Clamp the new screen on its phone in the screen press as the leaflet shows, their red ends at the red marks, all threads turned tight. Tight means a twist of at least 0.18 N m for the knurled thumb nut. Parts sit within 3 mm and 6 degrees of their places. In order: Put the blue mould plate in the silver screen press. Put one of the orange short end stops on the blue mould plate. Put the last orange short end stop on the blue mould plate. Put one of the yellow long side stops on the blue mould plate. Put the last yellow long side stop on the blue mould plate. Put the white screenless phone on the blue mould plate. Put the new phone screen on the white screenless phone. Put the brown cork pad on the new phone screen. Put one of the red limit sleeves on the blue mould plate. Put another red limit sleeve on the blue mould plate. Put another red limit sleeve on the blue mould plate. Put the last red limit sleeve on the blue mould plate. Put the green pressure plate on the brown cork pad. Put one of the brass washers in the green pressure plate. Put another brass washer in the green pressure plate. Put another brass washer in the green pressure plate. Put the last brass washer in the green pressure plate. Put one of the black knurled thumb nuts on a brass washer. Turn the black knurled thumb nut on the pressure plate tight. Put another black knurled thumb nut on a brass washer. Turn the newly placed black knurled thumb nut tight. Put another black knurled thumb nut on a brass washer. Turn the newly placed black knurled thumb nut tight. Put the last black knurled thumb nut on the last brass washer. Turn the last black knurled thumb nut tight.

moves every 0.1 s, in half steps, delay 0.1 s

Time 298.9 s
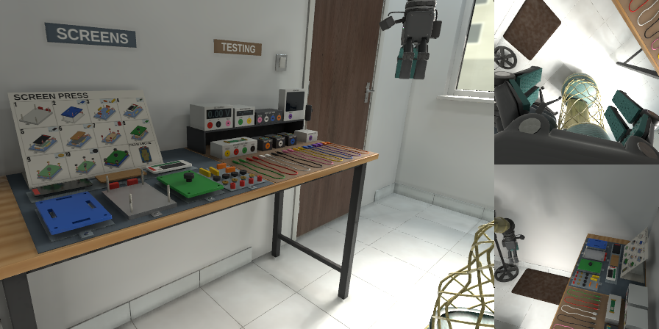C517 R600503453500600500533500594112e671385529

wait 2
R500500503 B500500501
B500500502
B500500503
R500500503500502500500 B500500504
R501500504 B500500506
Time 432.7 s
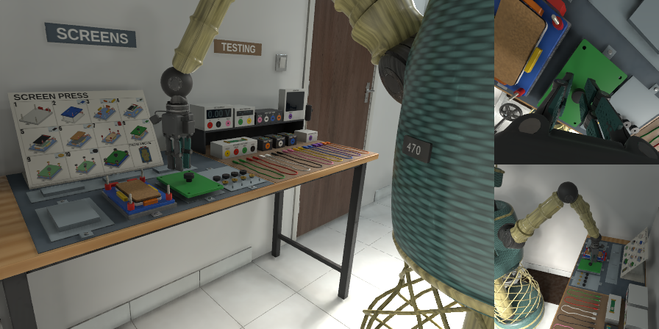C517 R452569474500600499553501585023e513408476

R527502499500540500500
R518502501500526500500
R510502500500514500500
hold
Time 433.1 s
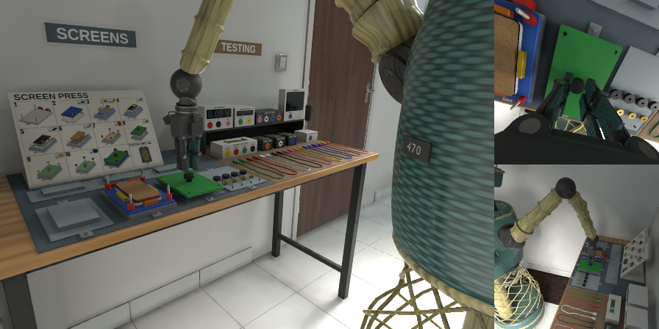C517 R458570474499600500574501567023e512405469

R502498499
hold
hold
hold
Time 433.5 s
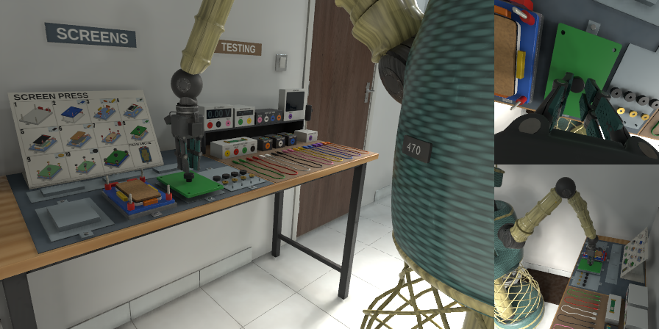C517 R458569474499600500575500566023e512404468

R499502498500500500521
R502506499
R502510499
R500514500
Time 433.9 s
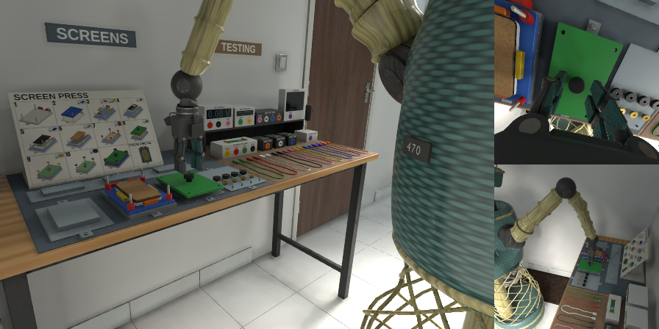C517 R458571474500600500575500566044e512405468

R500518500
R502522499
R502518499
R500510500
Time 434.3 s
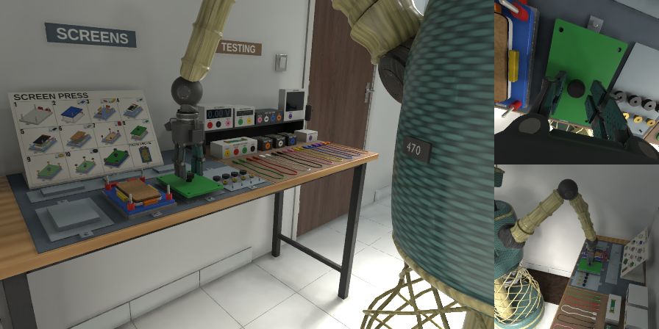C517 R458575474500600500575500566044e509407468

hold
R502500499
hold
hold
R499500498500500500460
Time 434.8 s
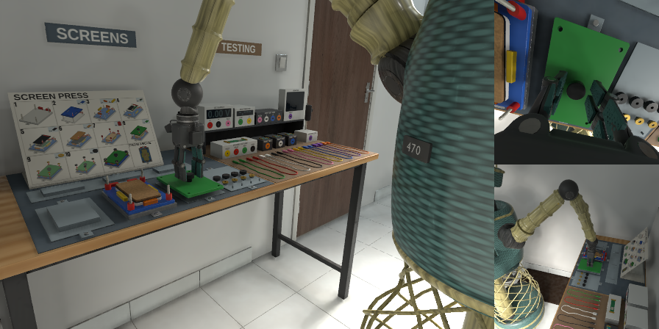C517 R458576474499600500575500566044e508408468

R499500498500500500460
R502500499500500500460
R502498499500500500470
hold
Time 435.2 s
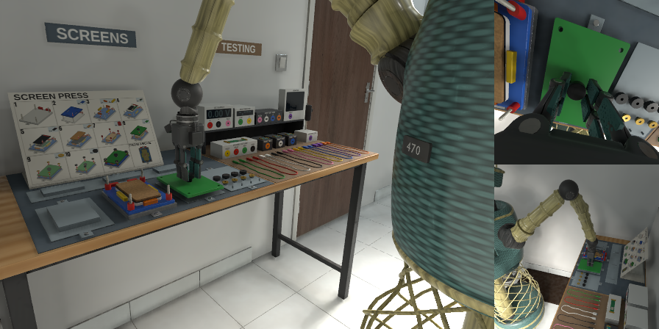C517 R458576474500600500575500566029e507409468

R497486497
R491468492
R478446479e525472490
R464432465e525468480
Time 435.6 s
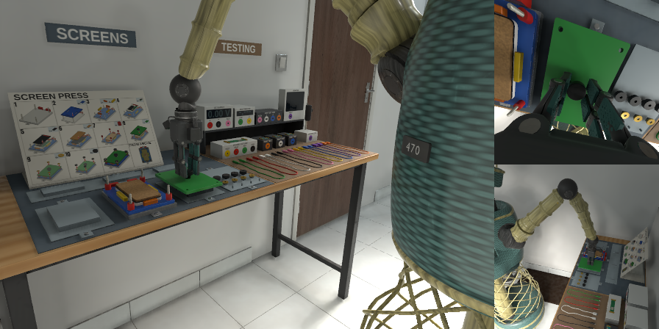C517 R456572473500600500575500566029e509407468

R448446452e505482468
R436470443
R435492445
R440498448
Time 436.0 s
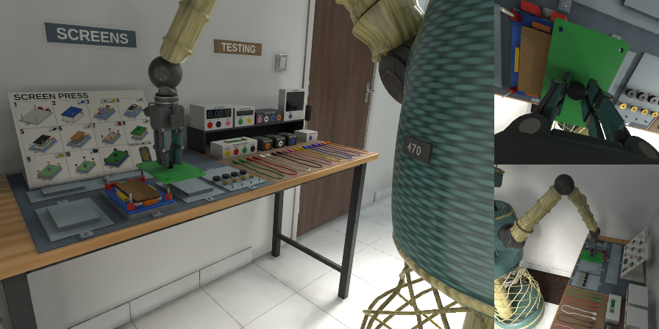C517 R444562463500600500575500566029e510403461

R453500458
R465502466
R477504478
R486500489500500500500
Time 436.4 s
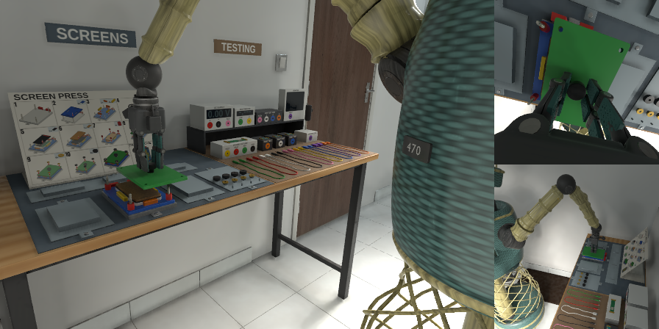C517 R435563454500600500575500566029e503406454

R495498494
hold
hold
hold
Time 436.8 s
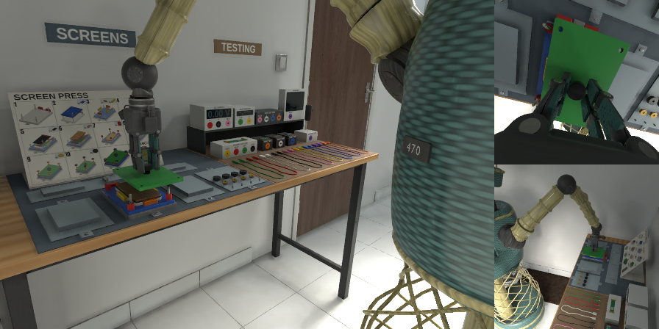C517 R433563453500600500575500566029e502407453

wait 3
R499498498
R496498495
R495498494
R494498492
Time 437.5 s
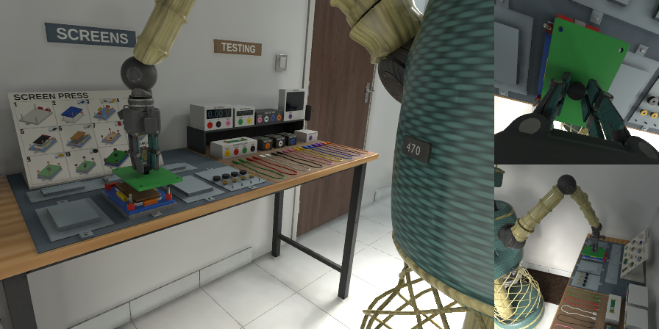C517 R433563453500600500575500566029e502407453

R492500493
R492500493
R491498492
R492498491
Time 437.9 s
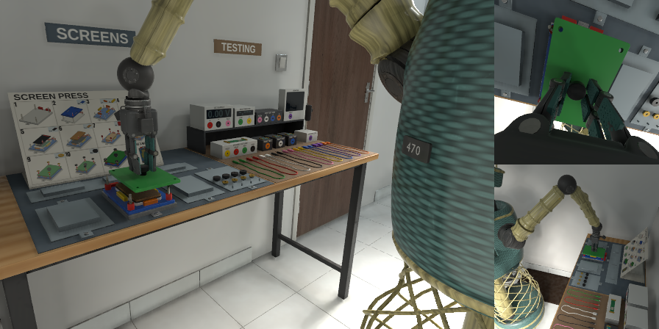C517 R431564452500600500575500566029e500407452

R492498491
R492498491
R494498492
R494500492
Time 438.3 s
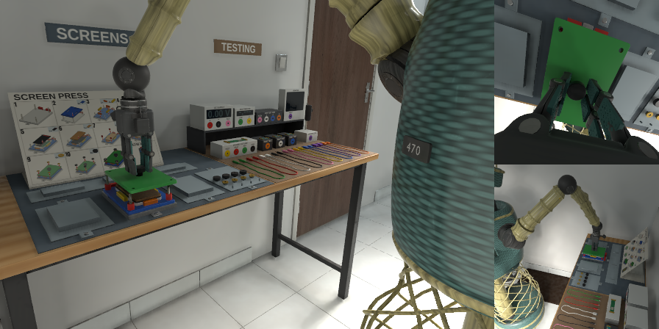C517 R429564450500600500575500566029e499408451

R492500493
R493502495
R497504497
R500506497
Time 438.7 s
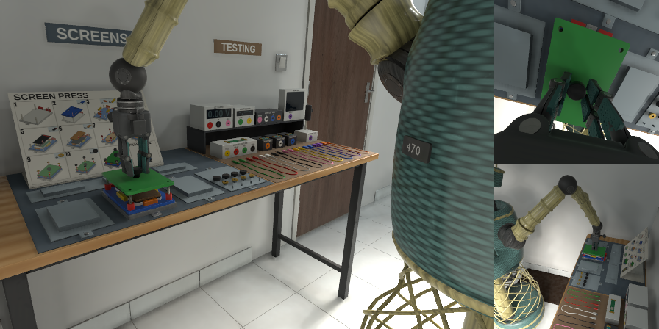C517 R428564449500600500575500566029e498409450

R502506499
R500508500e496506508
R500508500
R500508500
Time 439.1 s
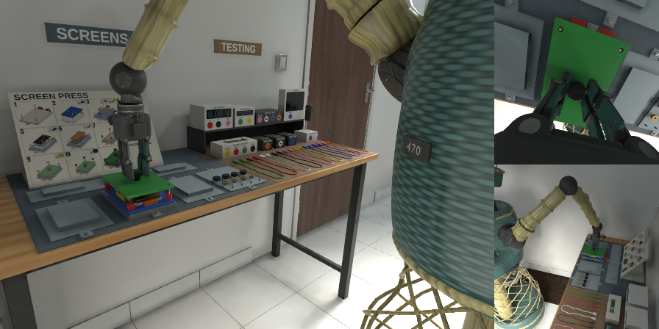C517 R428567449500600500575500566029e497410450

R502508499
R500508497
R502508499
R500508500
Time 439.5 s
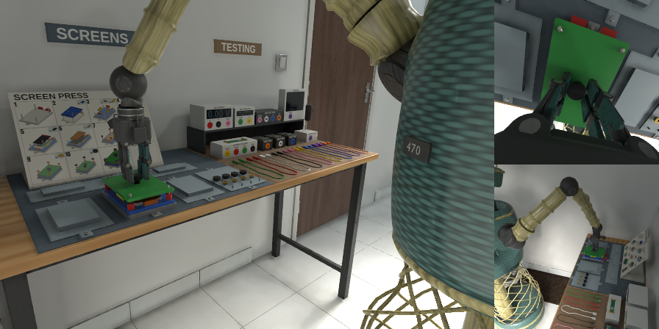C517 R427569449500600500575500566029e496412450

R500508500
R502506499
R502502499
hold
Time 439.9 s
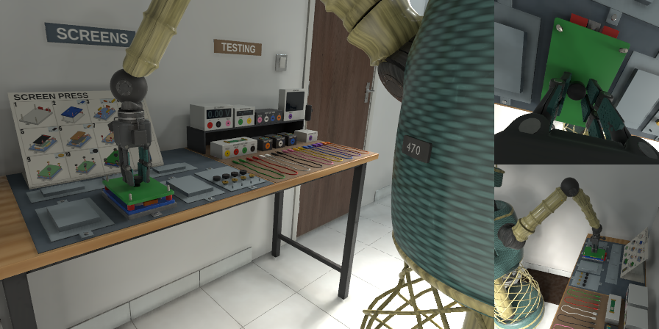C517 R427570449500600500575500566029e494413450

hold
R500502500500500500510
hold
hold
hold
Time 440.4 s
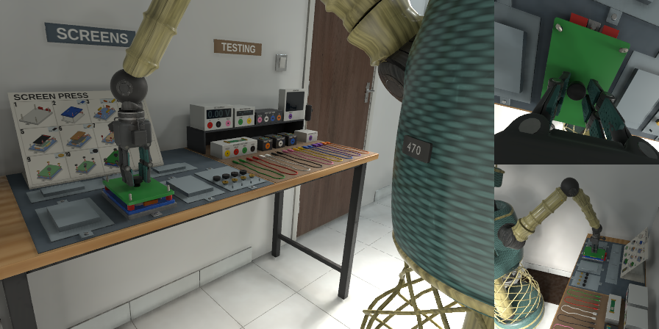C517 R428571449500600500575500566039e494413450

R502496499
R502484499
R507472502500494500500
R534470519500474500500
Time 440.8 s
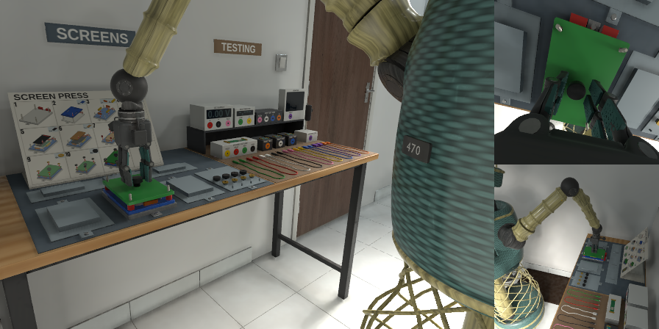C517 R428570449500600500575500566039e495412450

R563476539500450500500
R583492551500434500500
R595506557500426500500e561490595
R596518556500424500500
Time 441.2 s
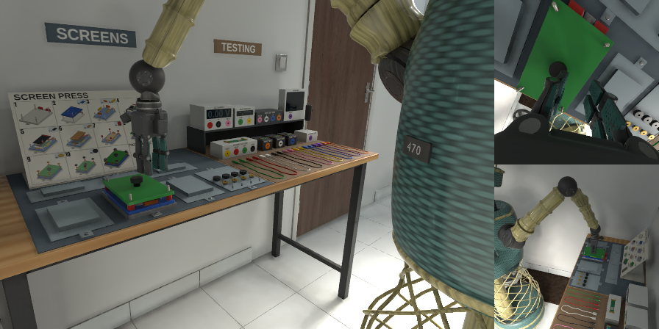C517 R437565454500600500555500584039e505407462

R596524556500424500500
R596526556502424499500
R596526556502424499500e558512579
R590524554502428499500e560514577
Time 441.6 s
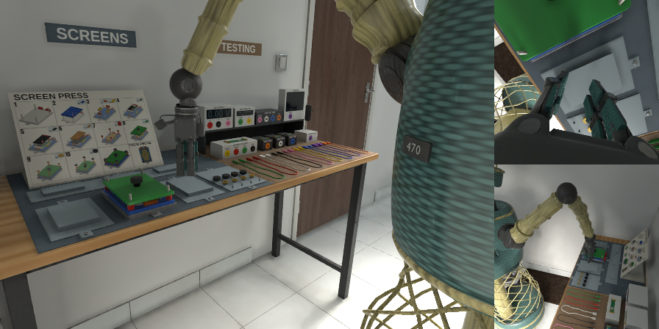C517 R461570468499600499492501600039e518407481

R583522551502434499500
R567516541502448499500
R551512528502460499500
R535508518502472499500
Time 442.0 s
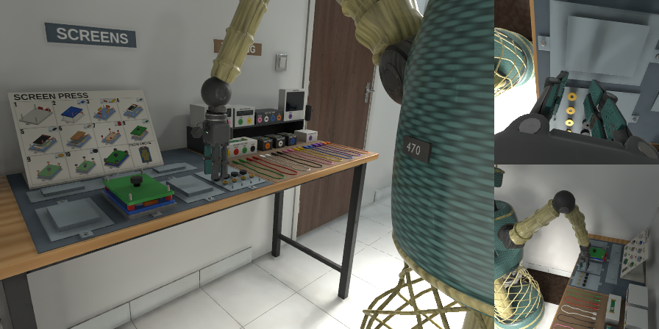C517 R479575479499600499446500584039e531410496

R520506512502484499500
R508502507
hold
R502498499500500500500
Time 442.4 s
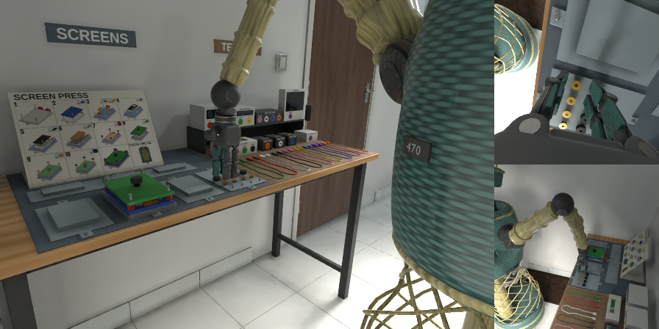C517 R485577482500600500434500575039e534411499

hold
hold
hold
R499506498500500500485
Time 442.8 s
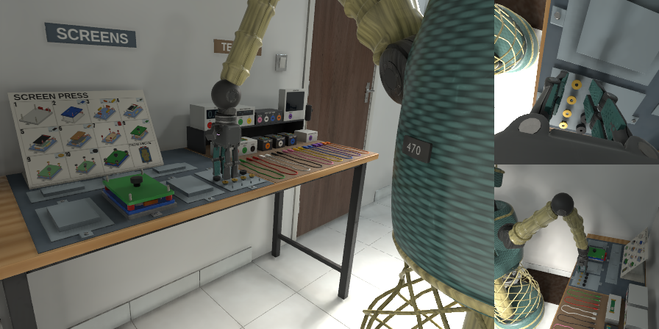C517 R485577482500600500434500575039e535411499

R502512499
R502518499
R502520499
R500518500e482512499
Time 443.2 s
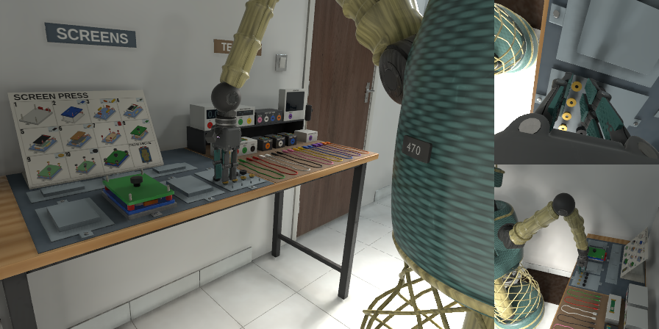C517 R485579482500600499434500575024e532412498

R500512500e490508503
hold
hold
hold
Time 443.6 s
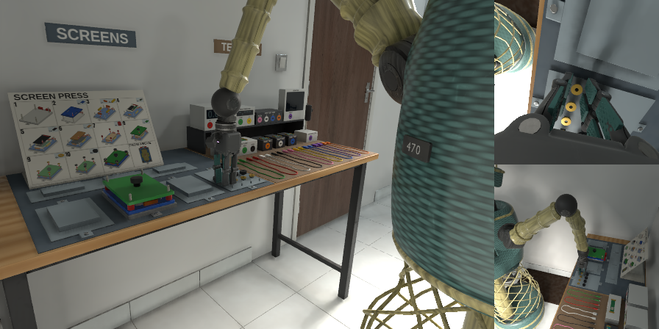C517 R485582482500600499434500575024e529414498

R502498499500500500487
hold
R500500500
hold
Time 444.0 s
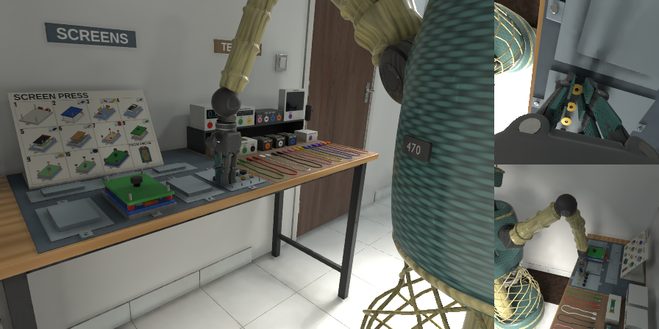C517 R485582482500600499434500575015e529414498

R497492497
R495480494
R481470477
R458468451
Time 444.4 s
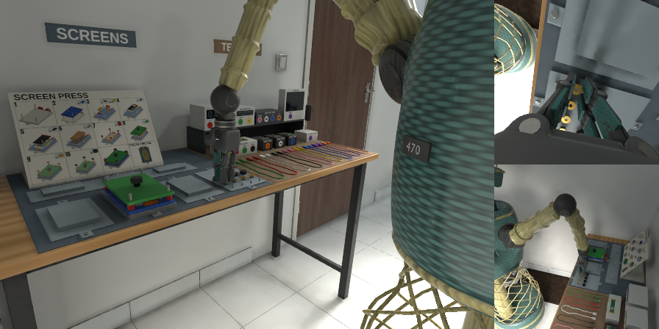C517 R484579481500600499434500575015e531413498

R438468429502500499500e472492469
R427468420e465498466
R425470417e461500465
R427470415e460500466
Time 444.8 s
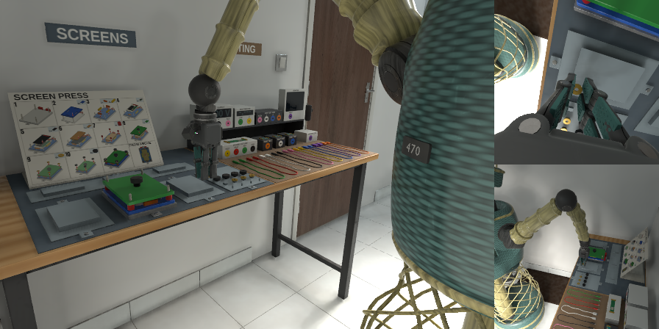C517 R470572466501600501434500575015e526411492

R427474415
R424478415
R422488414
R424494415
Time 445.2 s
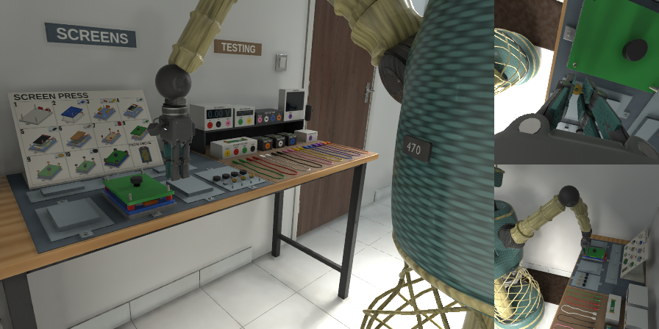C517 R453567448501600500434500575015e515411482

R429498421e446522456
R438500429e454522462
R447504440e460520466
R459508453
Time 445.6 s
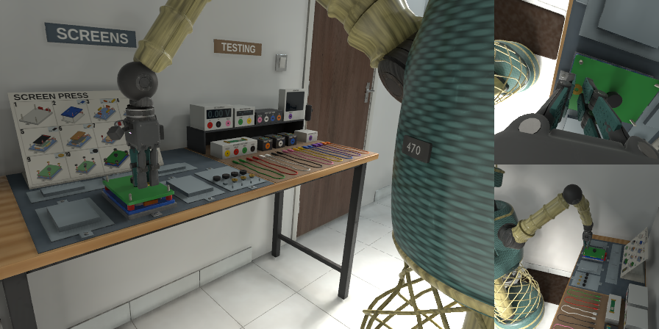C517 R438567431501600500434500575015e503415471

R471510467
R482508481
R492504491
R497502497
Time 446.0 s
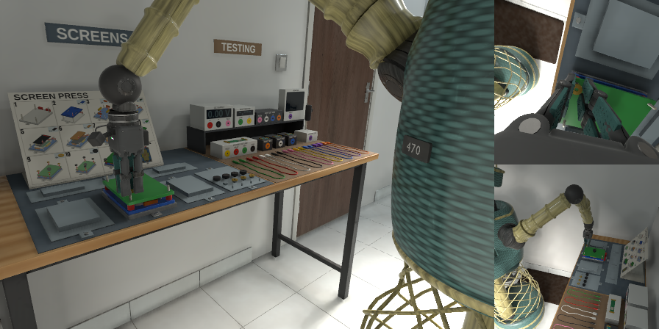C517 R432569425500600500434500575015e497418466

hold
hold
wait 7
R500502500
R502506499
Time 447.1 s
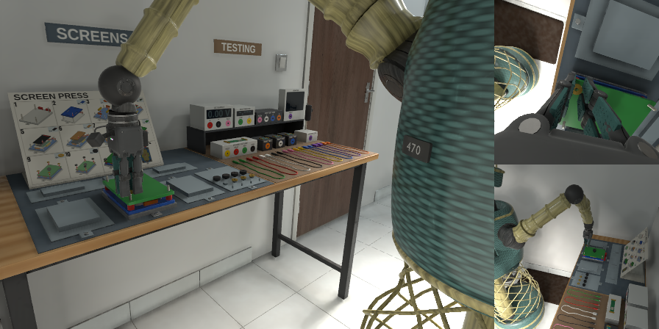C517 R432569425500600500434500575015e496418466

R502508499
R499508498
R499508498
R500510500498500501500
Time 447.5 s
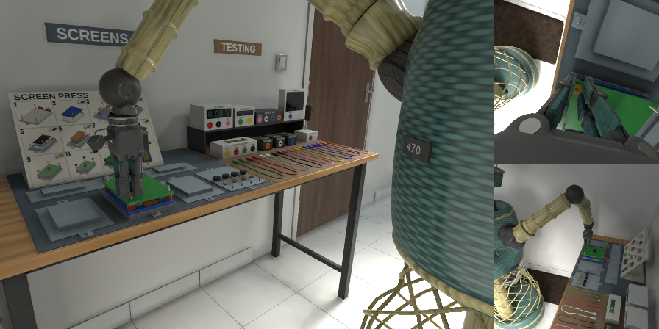C517 R432571425500600500434500575015e495419465

R500510500
R500508500
R500504497
R500502497
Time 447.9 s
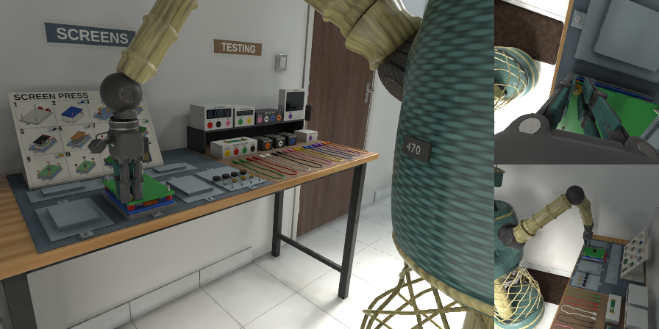C517 R432573425500600499434501575015e494420465

hold
hold
R500500500500500500510
R500500500500500500509
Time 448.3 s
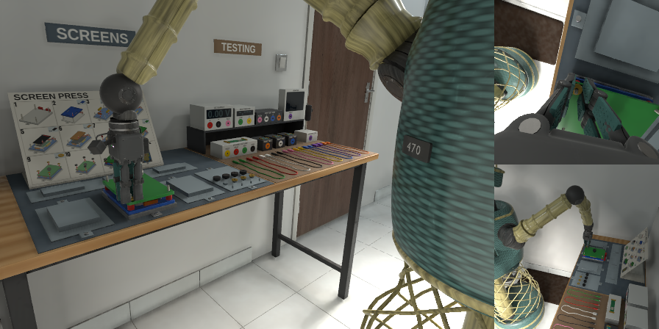C517 R432573425500600499434500575015e494421465

hold
hold
R502490499
R503476500
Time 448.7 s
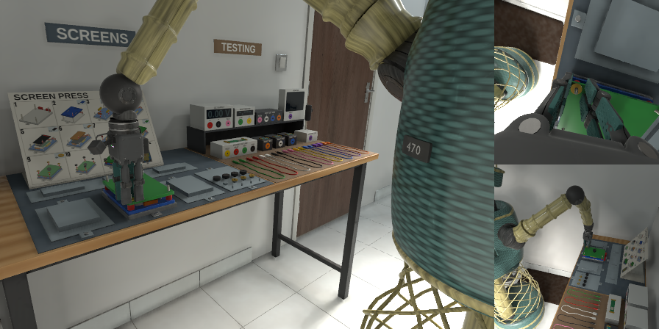C517 R432573425500600499434500575024e494421465

R518468519
R543470547e547474542
R567482570e558474556
R580492587e565476561
